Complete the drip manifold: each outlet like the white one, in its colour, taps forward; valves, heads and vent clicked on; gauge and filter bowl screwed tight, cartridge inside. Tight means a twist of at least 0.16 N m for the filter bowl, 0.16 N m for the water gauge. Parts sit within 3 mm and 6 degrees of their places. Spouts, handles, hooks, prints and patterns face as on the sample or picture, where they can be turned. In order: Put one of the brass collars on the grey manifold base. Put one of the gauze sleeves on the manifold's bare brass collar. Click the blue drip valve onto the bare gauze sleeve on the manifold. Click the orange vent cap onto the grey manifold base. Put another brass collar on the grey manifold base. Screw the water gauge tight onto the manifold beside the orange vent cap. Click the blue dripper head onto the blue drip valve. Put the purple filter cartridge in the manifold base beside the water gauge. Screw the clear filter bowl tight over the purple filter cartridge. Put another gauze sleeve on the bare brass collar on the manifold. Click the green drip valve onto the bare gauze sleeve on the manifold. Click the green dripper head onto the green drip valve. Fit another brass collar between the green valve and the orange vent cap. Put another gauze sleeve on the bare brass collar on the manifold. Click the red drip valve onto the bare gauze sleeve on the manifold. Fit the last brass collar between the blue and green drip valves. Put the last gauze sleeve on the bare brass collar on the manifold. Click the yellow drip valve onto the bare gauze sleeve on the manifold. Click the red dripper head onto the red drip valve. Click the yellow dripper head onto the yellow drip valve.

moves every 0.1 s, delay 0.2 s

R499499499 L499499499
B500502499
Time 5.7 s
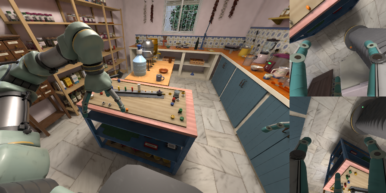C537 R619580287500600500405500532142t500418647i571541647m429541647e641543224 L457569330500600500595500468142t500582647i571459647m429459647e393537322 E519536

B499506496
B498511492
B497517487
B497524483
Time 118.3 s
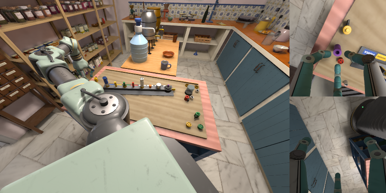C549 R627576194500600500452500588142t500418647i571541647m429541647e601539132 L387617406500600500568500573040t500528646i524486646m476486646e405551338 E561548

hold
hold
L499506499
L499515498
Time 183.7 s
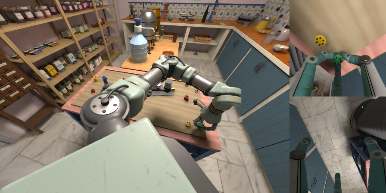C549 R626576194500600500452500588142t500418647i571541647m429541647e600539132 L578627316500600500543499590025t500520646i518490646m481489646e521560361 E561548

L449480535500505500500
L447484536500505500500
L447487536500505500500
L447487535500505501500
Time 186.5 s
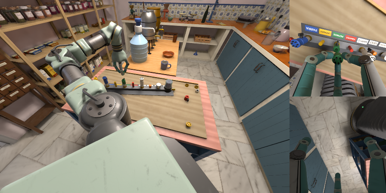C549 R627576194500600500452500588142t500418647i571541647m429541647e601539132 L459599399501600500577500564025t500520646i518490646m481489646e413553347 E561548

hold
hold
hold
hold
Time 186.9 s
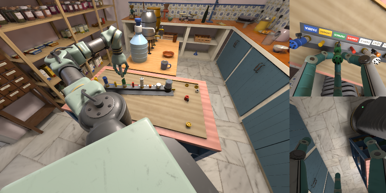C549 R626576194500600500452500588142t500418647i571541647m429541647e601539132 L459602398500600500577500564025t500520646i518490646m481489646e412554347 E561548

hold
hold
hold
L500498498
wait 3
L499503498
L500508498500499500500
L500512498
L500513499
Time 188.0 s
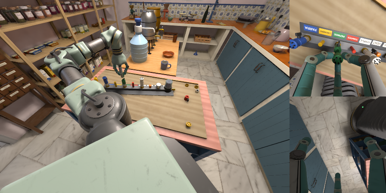C549 R626576194500600500452500588142t500418647i571541647m429541647e601539132 L459603398500600500577500564025t500520646i518490646m481489646e412554346 E561548

L499511499
L499508499
hold
Li493506497
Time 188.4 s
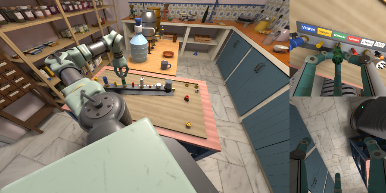C549 R626576194500600500452500588142t500418647i571541647m429541647e601539132 L459608398500600500576500565025t500520646i518490646m481489646e411555346 E561548

hold
hold
L500500499t500487494i484510492m516510491
L499501499t500479489i474515483m525515483
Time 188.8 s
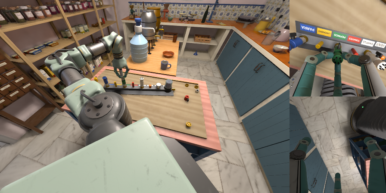C549 R626576194500600500452500588142t500418647i571541647m429541647e601539132 L459608398500600500576500565025t500520646i519490646m482489646e411555346 E561548

L499504499t500475486i470517479m529517479
L499506499
L499510499t500473484i468519476m532519476
L499513499t500470482i465520472m535521472
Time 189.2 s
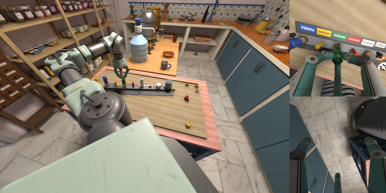C549 R626576194500600500452500588142t500418647i571541647m429541647e601539132 L459609398500600500576500565023t500519645i517491645m483490645e411556346 E561548

L499516499t500468479i462522468m538523467e501509500
L499516499i461521467m537522468e501507501
L498515499e501505501
L498511499t500468479e501502501
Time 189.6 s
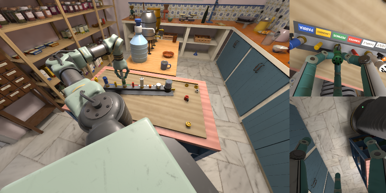C549 R627577194500600500452500588142t500418647i571541647m429541647e601540133 L459612399501600501576499565022t500518645i517491645m483490644e411558347 E561548

L498505499e501501501
L498500499e501499501
L498497499e501499501
L498494499
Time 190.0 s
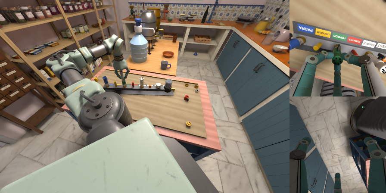C549 R627576194500600500452500588142t500418647i571541647m429541647e601539133 L459611398500600501576499565022t500518645i517491645m483489644e411557347 E561548

L498494498
L499494498t500471482i465520471m535521472
Lt500468479i462522466m538522467
hold
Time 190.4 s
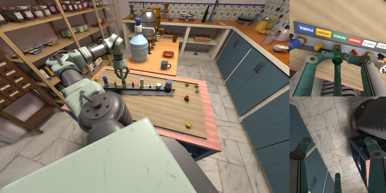C549 R626576194500600500452500588142t500418647i571541647m429541647e601539132 L459611398500600500576500565022t500518645i517491645m483489645e411557345 E561548

hold
Lt500475485i469518477m531518477
Lt500491496i488507494m512507494
Lt500501500i501500500m499500500
Lt500502500i501499500m498499500
Lt500503500i502499500m498498500
Lt500503499i502498499m497498499
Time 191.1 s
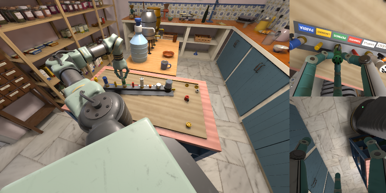C549 R626576193500600500452500588142t500418647i571541647m429541647e601539132 L459610398500600500576500565026t500520646i519490646m481489646e411557345 E561548

Lt500506500i504497500m496498500
Lt500505501i504497500m496498501
Lt500504501i503498501
L499498499t500502501
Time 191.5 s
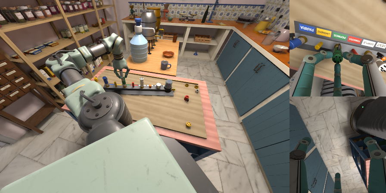C549 R626576194500600500452500588142t500418647i571541647m429541647e601540132 L459610398500600500576500565034t500525645i522488646m478487645e411557346 E561548

L499495499
L499488499
L500481498t500501500m499500500
L500476499
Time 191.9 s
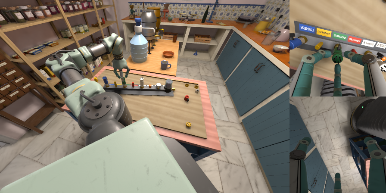C549 R626576194500600500452500588142t500418647i571541647m429541647e601539132 L459609398500600500576500565039t500528646i524486646m476486646e412556346 E561548

L500475498
L499482499
hold
hold
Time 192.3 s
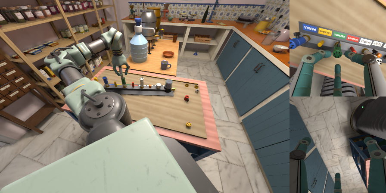C549 R626576194500600500452500588142t500418647i571541647m429541647e601539132 L459601398500600500576500565040t500529646i524486646m475486646e412553346 E561548

hold
B501499500
B505495500
B513488501
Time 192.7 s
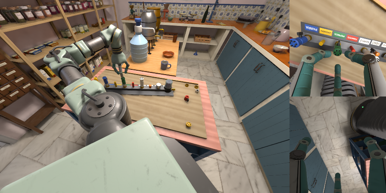C549 R627576194500600500452500588142t500418647i571541647m429541647e601539132 L459600398500600500576500565040t500529646i524486646m475486646e412553346 E561548

B524478502
B533470502
B540463502
B545458502
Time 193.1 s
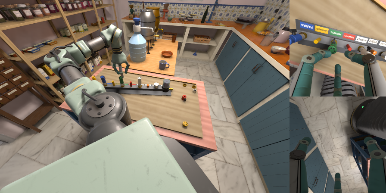C549 R628575193501600500452500588142t500418647i571541647m429541647e603540131 L460601397501600500576499565040t500529646i524486646m475486646e415553346 E561548

B548456503
B547457503
B545459502
B540463502
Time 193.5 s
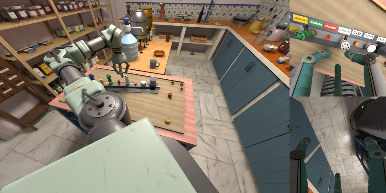C549 R627577194500600500452500588142t500418647i571541647m429541647e600540133 L459600398500600500576500565040t500529646i524486646m475486646e411553347 E561548

B534469502
B525476502
B516485501
B507494500
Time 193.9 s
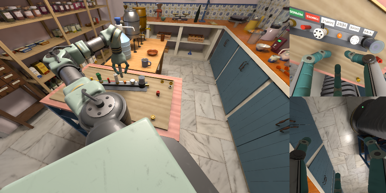C549 R626577194499600500452500588142t500418647i571541647m429541647e599539132 L458600398500600500576500565040t500529646i524486646m475486646e410553347 E561548

hold
hold
hold
L503498499
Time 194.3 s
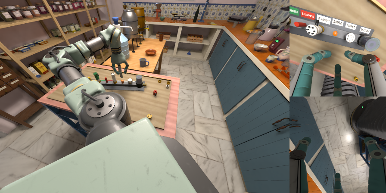C549 R626576194500600500452500588142t500418647i571541647m429541647e601539132 L458601398501600500576500565040t500529646i524486646m475486646e412553346 E561548

hold
hold
hold
hold
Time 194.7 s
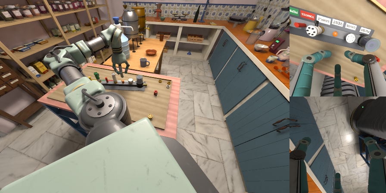C549 R627576194500600500452500588142t500418647i571541647m429541647e601539132 L459600398500600500576500565040t500529646i524486646m475486646e412553347 E561548

E504499
E521495
E546488
L501498499 E568482
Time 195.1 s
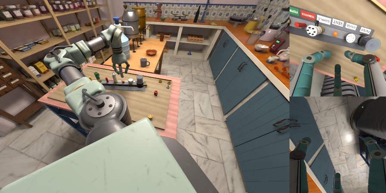C549 R626576191500600500454500589142t500418647i571541647m429541647e599540130 L462601398500600500577500563040t500529646i524486646m475486646e414553348 E562548

E571481
E552486
R499499499
hold
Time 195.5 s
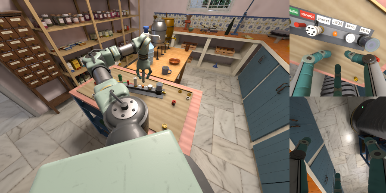C544 R610578158500600500479500598142t500418647i571541647m429541647e568541106 L508602401500600500591500541040t500529646i524486646m475486646e448554366 E577544

L499499499
hold
hold
hold
L508500499500501500500
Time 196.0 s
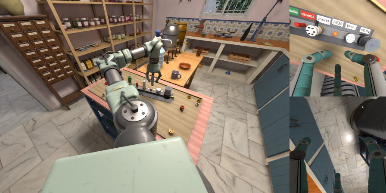C544 R607578154500600500483500598142t500418647i571541647m429541647e563541104 L514602401500600500593500537040t500529646i524486646m475486646e453554368 E580543

L520501499500503500500t500497499i495502499m504502499
L536503499500505500500t500501500i499500500m499500500
L547505500500507500500t500500501i501499500m500500501
L555506500500508500500t500501501m499499501
L559507500500508500500
